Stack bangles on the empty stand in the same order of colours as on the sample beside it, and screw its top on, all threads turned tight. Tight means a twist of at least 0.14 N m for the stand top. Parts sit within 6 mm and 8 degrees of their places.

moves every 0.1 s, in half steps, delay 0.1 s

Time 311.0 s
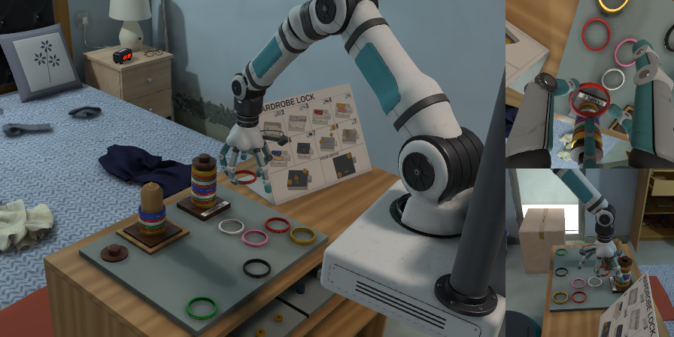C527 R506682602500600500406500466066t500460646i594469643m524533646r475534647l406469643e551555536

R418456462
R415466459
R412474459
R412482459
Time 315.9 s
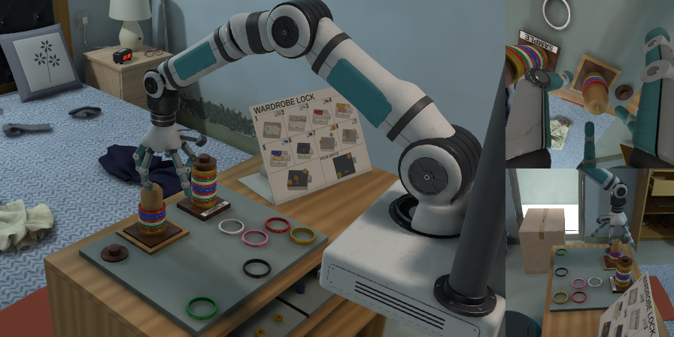C527 R460674579499600500406500467092t500446646i609465633m531543647r468543646l393465634e531561524

R601492520l497499497
R603508519500502500500l497499497
R598528518
R588548517501502499500
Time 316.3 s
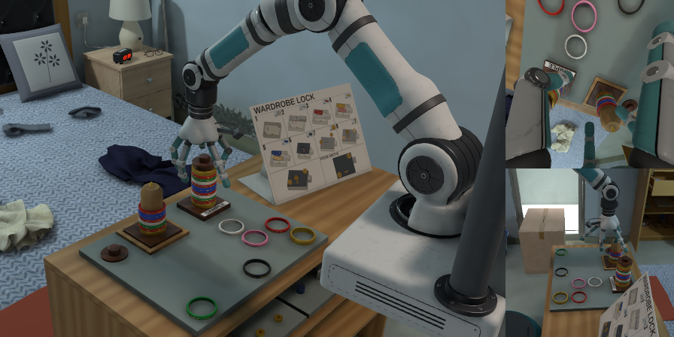C527 R482672583499600500405499468092t500446646i613463629m532544647r468543646l390464632e543551525

R571568514l497499497
R554584509499502499500
R537592507499504499500
R524594503
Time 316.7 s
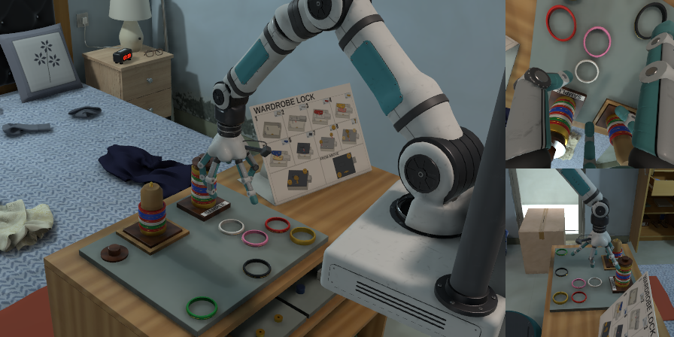C527 R498687586500600500405500470092t500446647i613464629m532544647r468543646l389464630e546553531

R513582501
R508564500
R504542498
R501526499501502501500
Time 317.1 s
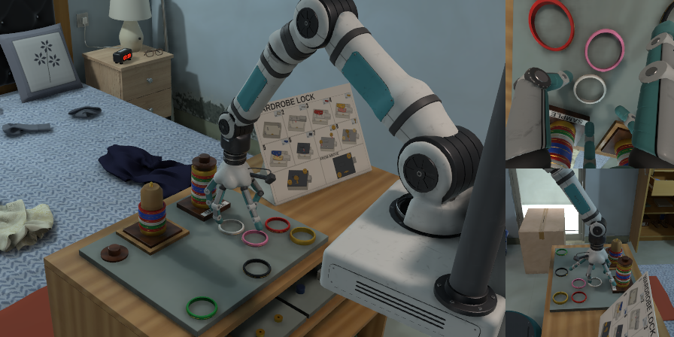C527 R501705587500600499404500471092t500446647i613464629m532544647r468543646l388464630e542564537

R501512499
hold
hold
hold
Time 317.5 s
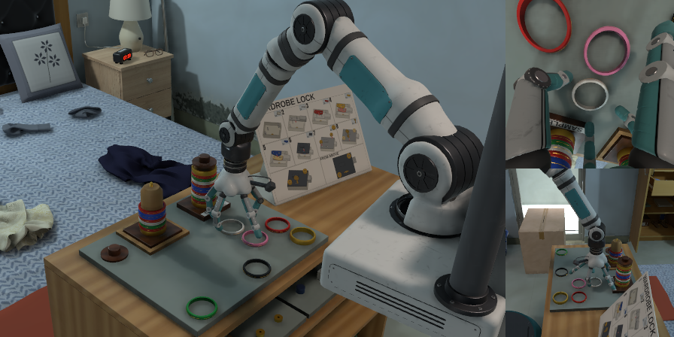C527 R502709587500600500404500472092t500446647i613464629m532544647r468543646l388464630e541566538

hold
hold
R500498500
hold
R501498499
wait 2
R501514499t500503500m498497500r502497500l499500499
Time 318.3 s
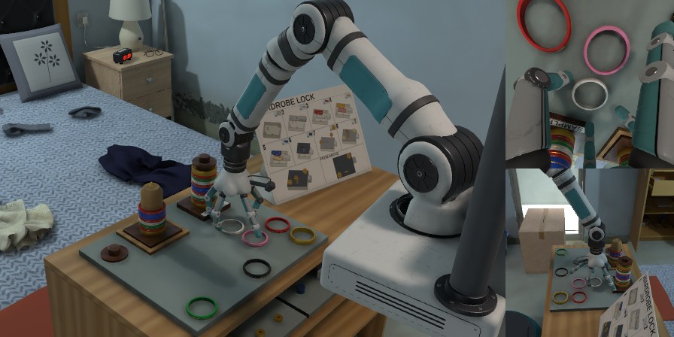C527 R501709587500600500404500472092t500446647i613464629m532544647r468543646l388464630e541566538

R501530499t500507500m496494500r504495500
R501528499t500510500m494492500r506492500
R501516501t500511500m493491500r507491500
R501506501m496494500r505494500
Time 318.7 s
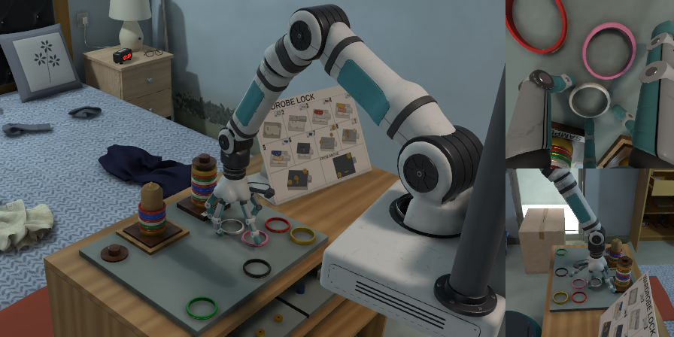C527 R501714587500600500404500472077t500454647i613464629m527538647r472538646l389464631e540570539

Rt500504499i499500500m497496499r502498499l499499498
Rt500506498i497501503m494493498r503496499l501500501
R503498500t500508497i494502505m493491497r504494498l504501504
R504480498t500507498i494502505m494492498l506502505
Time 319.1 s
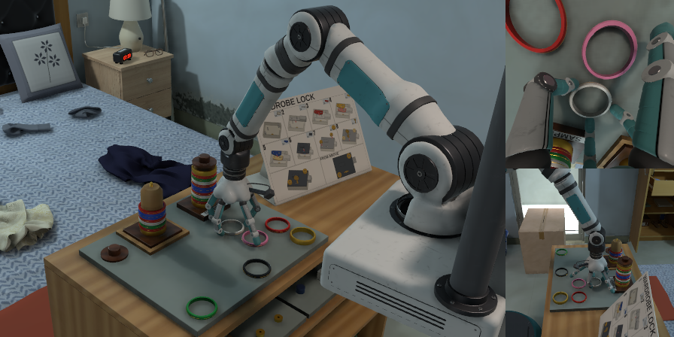C527 R501715587500600500404499472067t500460646i611464631m525534646r476534646l391465633e540570540

R504458498t500507498i494502505r504494498l506502505
R500428500i494502505m496494499l506502504
R497406497i494502504
R490396496i494502504l503501502
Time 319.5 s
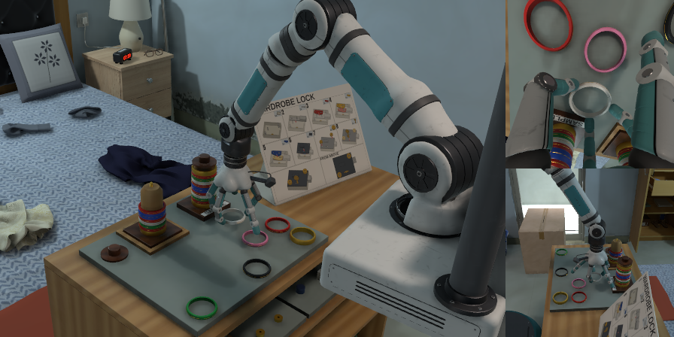C527 R501703587500600500404500472066t500460646i604466637m525534646r475533646l399467639e542564537

R483396495i494502504l506502503
R463402493i493502504r504495499l506502504
R444412489
R426432486m495494498l505502503
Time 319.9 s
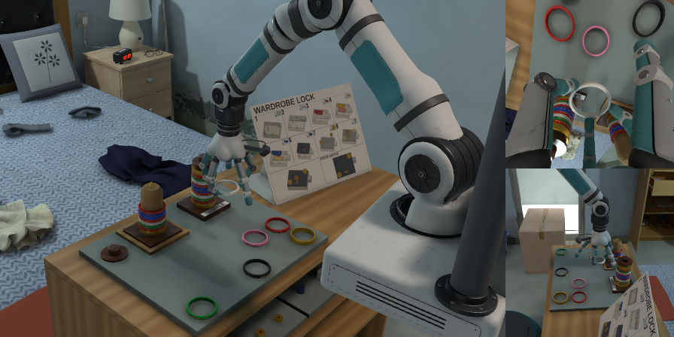C527 R495681586500600500404500472066t500460646i596469642m525534647r475533646l404469642e546552529

R410450482i496501502l502501501
R403466481
R402478480i497501502l501500500
R400490478
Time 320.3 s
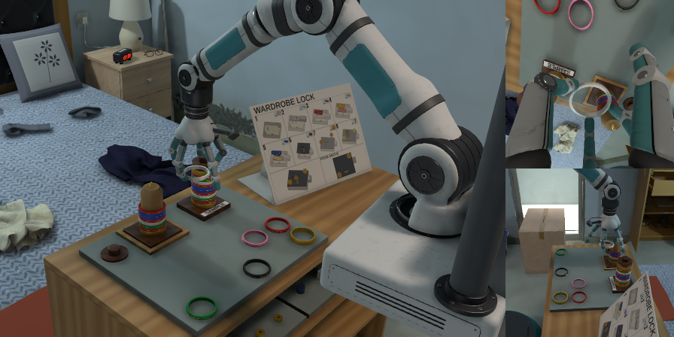C527 R474671582500600500404500472066t500460646i591470644m525534646r475533646l407470644e540553525

R403498481r504494498l502501501
R417506483l503501501
R436512487i501500499
R461514492
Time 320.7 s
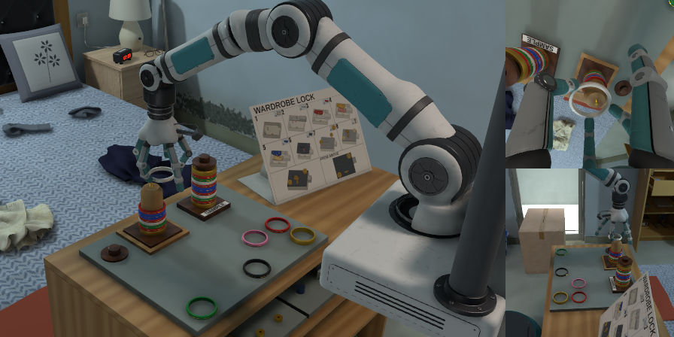C527 R454672578501600500404501472066t500460646i590471645m524534646r475533646l410471645e529563523

R481514496
R494508500i499500500
hold
hold
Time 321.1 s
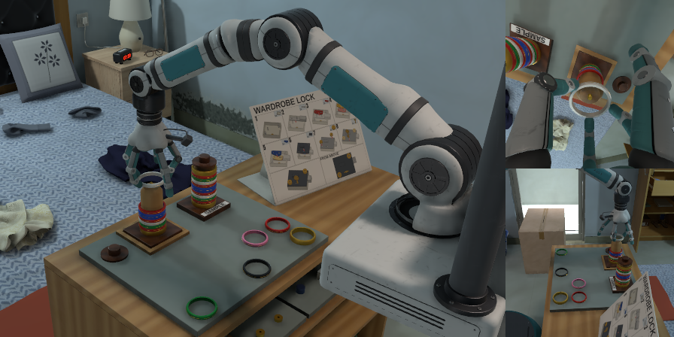C527 R450675577500600500404500472066t500460646i590471645m524534646r475533646l411471645e526569523

R503496500
hold
hold
R503510500
R500524500
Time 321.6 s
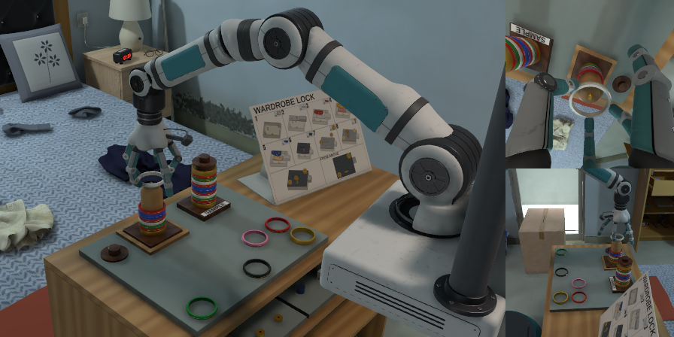C527 R450675577500600500404500472066t500460646i589471645m524534646r475533646l411471645e526569523

R500534500
R503538500
R503544500
R503546500
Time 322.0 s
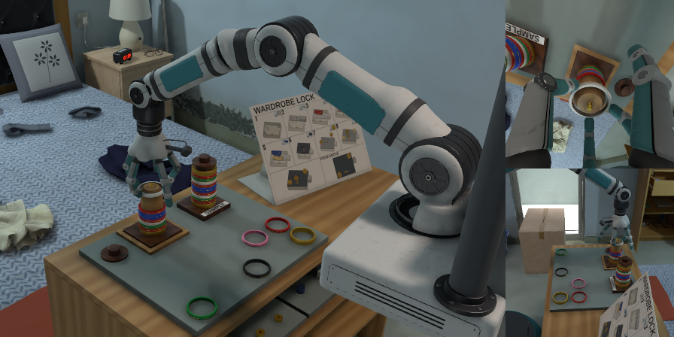C527 R449683577500600500404500472066t500460646i589471645m524534646r475533646l411471645e524573524

R503540500
R503530500
R503514500
hold
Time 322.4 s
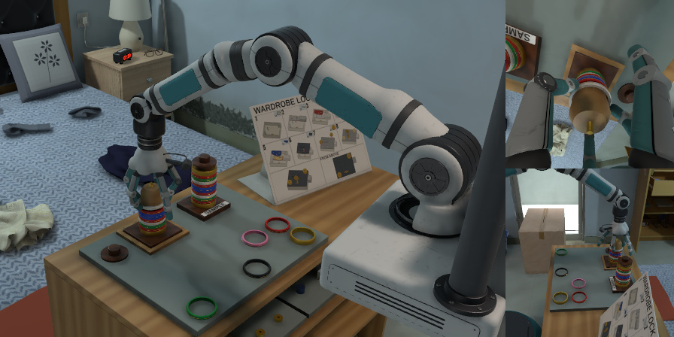C527 R449691577500600500404500472066t500460646i589471645m524534646r475533646l411471645e523578526

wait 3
Rt500504499m498497499r502497499
R503500500t500499500m500499500r500499500
Rm500501500r500501500
Rm500501500r500501500
Rt500499500m501501500r499501500
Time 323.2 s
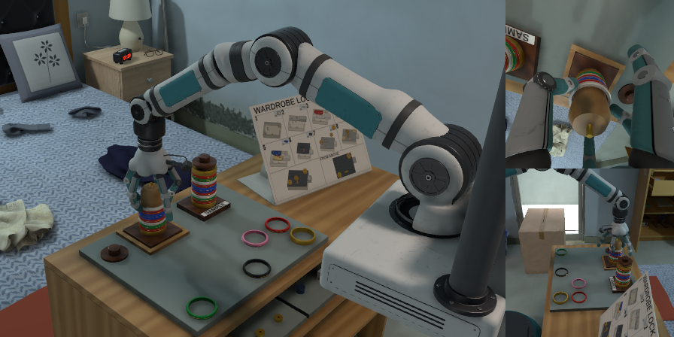C527 R449692577500600500404500472068t500458646i589471645m525534647r475533646l411471645e522579526

R503494500m501501500r499501500
R503480500t500495500i502500499m503504500r497504500l498499499
R504462498t500492500i512496493m505507500r496507500l488496494
R508438491t500490500i516495490m506508500r495509500l484495491
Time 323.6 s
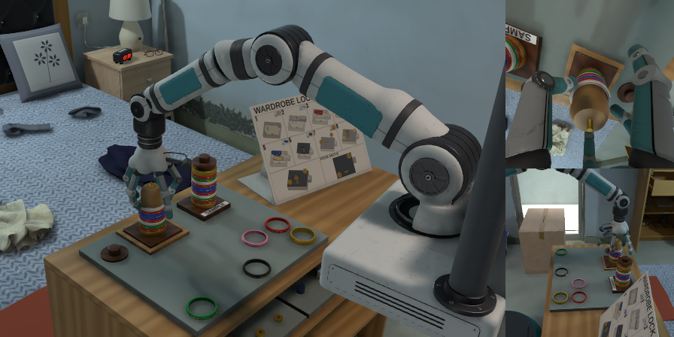C527 R449689577500600500404500472075t500455646i591471644m527537647r473536646l410471645e523577525

R515426478t500492500i515495490l485495490
R528444449i512496491l489496492
R541476423l491497492
R548498413i506498496
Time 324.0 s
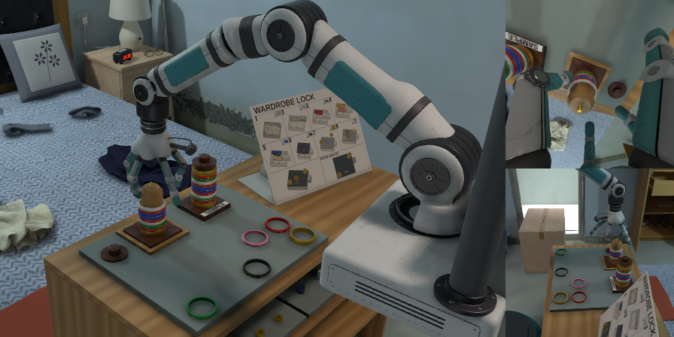C527 R454677569500600500404500472092t500446646i608465633m532544647r469543646l392465633e527565521

R549512412l497499497
R548522413
R548526413
R548530416i501500499l496499496
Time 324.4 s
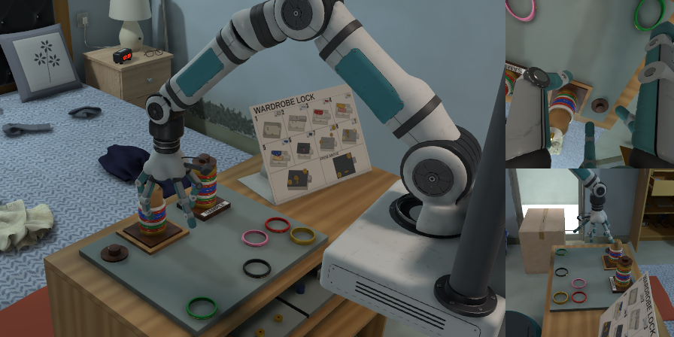C527 R464681549500600500404500472092t500446646i612464630m532544647r468543646l390464632e531552512

R546532418
R546536418
R545540419i502499498
R544544421l498499498
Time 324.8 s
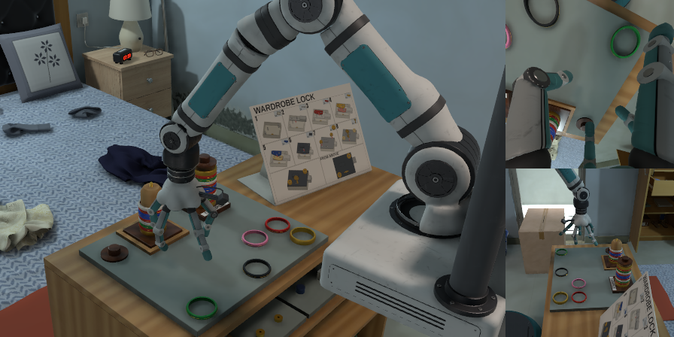C527 R474689530500600500404500472092t500446646i611464631m532544647r468544646l390464631e533547505

R544546423
R541548426l497499497
R539550432
R532548445
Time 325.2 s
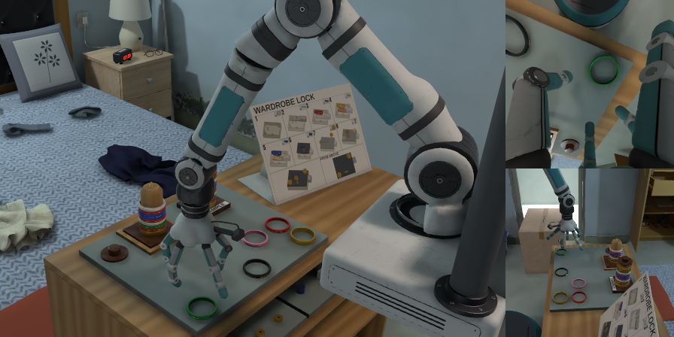C527 R482700513500600500404500472092t500446646i613463629m532544647r468544646l389464631e530547499

R523542461
R513530480
R508520491
R506510497
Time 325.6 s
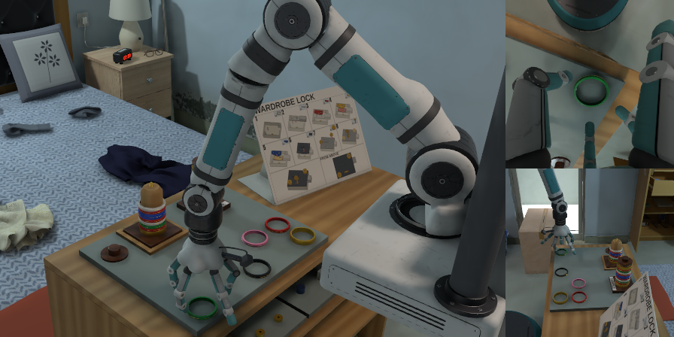C527 R487708506500600500404500472092t500446646i613463629m532544647r468544646l389464631e525551496

hold
hold
hold
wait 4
R503516500t500503501m498497500r502497501
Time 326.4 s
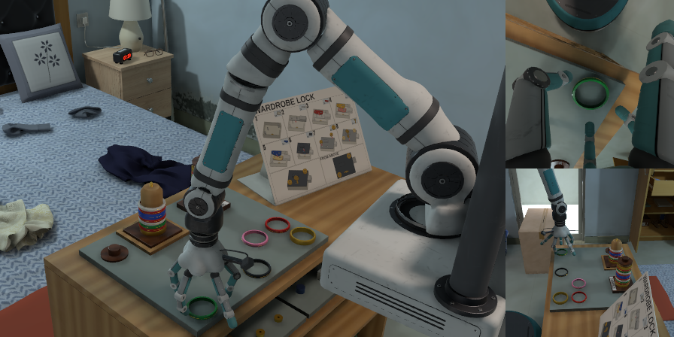C527 R487709506500600500404500472092t500446646i613463629m532544647r468544646l389464631e524552496

R503530500t500507501m496494500r504495501
R503528500t500510500m494492500r506492500
R503516500t500511500m493491500r507491500
R503506500m493491500r506491500
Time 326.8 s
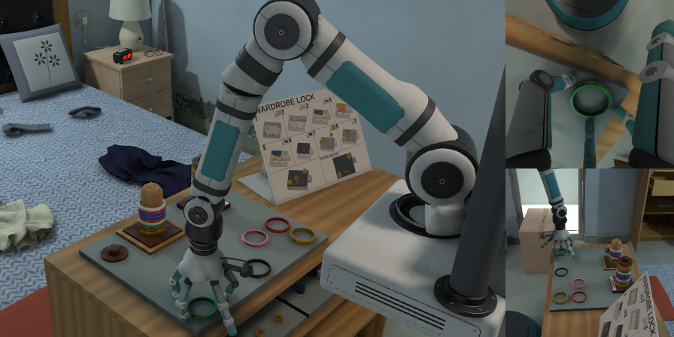C527 R487715506500600500404500472077t500454647i613463629m528538647r473538647l389464631e522556496

Rt500503499i499500501m497497499r502497499l499500499
R506502500t500507498i497501503m495494498r505494498l501501501
R506498500t500510497i493502506m495494498r506492497l505502504
R503484506i492503507r505493498l506502505
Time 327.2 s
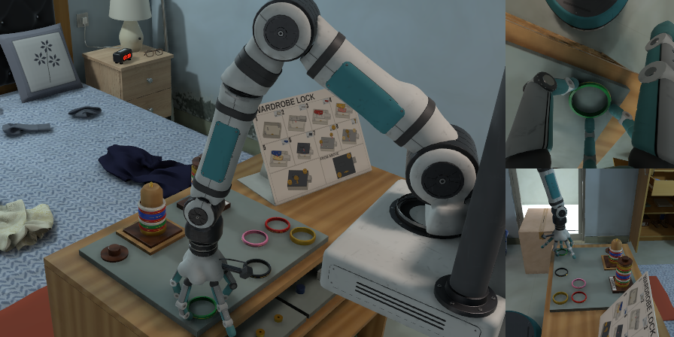C527 R487715505499600500404499472067t500459646i611464631m524534646r475534646l391465633e521556496

R496466516l506502504
R483450539i494502505m496494498l503501502
R471440561i494502505l501500501
R465438573
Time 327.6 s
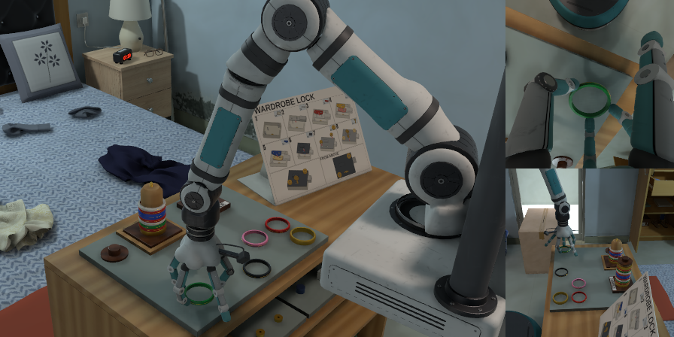C527 R484707511500600500404500472066t500460646i603466637m524533646r476534646l402468641e525552498

R462442579
R461446581
R461448581
R459448582
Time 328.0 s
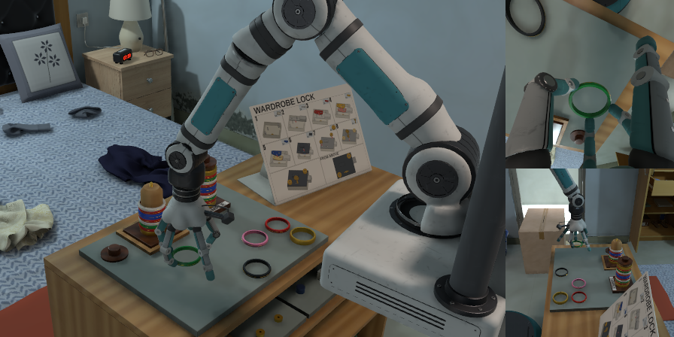C527 R475694529500600500404500472066t500460646i600468640m524533646r476534646l401468640e530549504

R459450582
R459452582
R461452584l500500499
R459452585
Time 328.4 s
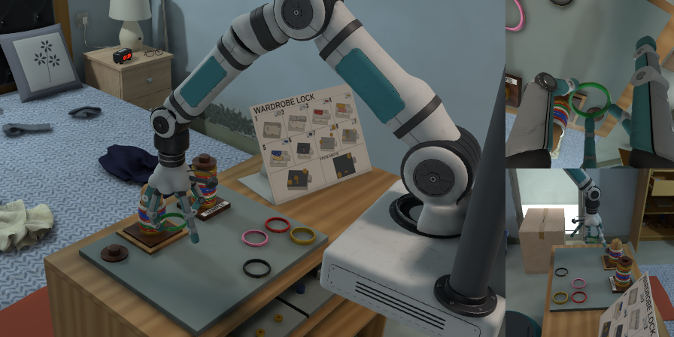C527 R465684547500600500404500472066t500460646i600468640m524533646r476534646l401468640e531551510

R459454585
R459458582
R461464581
R466476572
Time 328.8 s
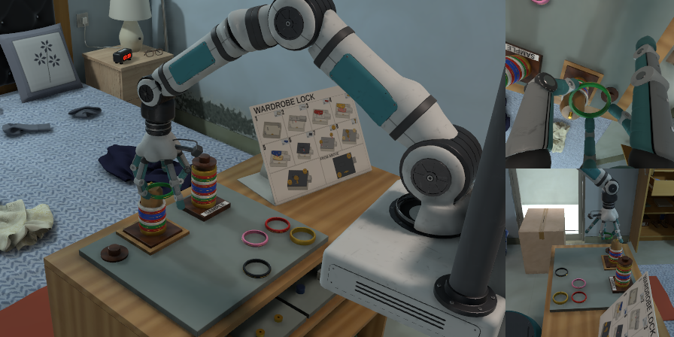C527 R455674566500600500404500472066t500460646i600468640m524533646r476534646l405469643e529558517

R474492558
R484506535
R495514514
R500510503
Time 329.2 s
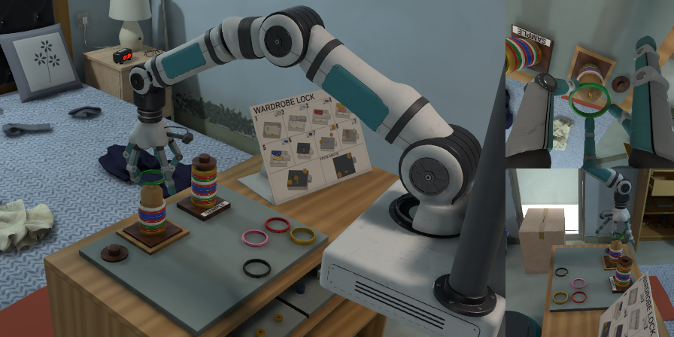C527 R450674577500600500404500472066t500460646i600468640m524533646r476534646l405469643e526568523

R501502501m497493499
hold
hold
R501508499
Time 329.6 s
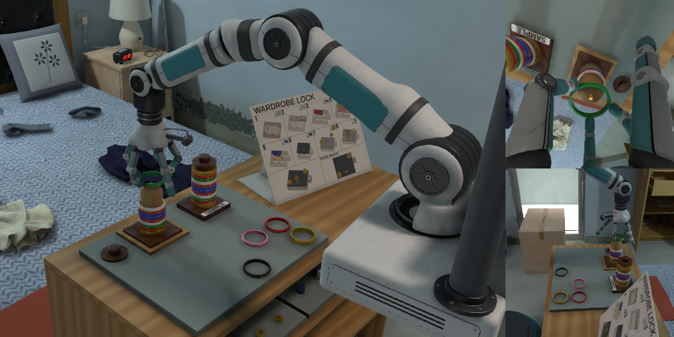C527 R450675577500600500404500472066t500460646i600468640m525533647r476534646l405469643e526569524

R500520500
R500530500
R503534500
R503538500
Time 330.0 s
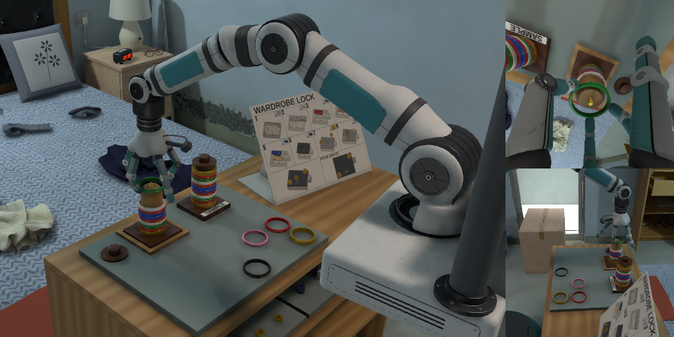C527 R449680577500600500404500472066t500460646i600468640m525533647r476534646l405469643e525572524

R503538500
R504534498
R503524500
R503512500m495494498r503493499
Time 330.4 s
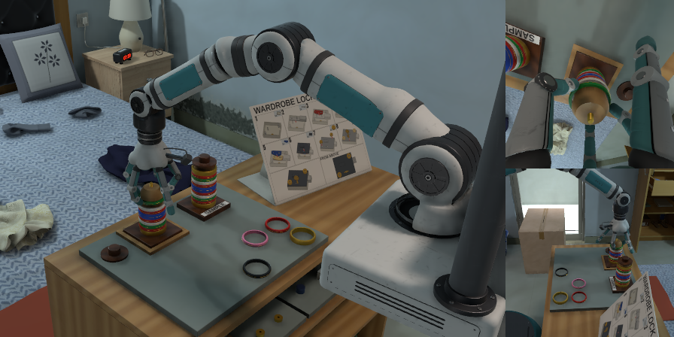C527 R449688577500600500404500472066t500460646i600468640m525533647r476534646l405469643e523576525

hold
hold
hold
R503498500
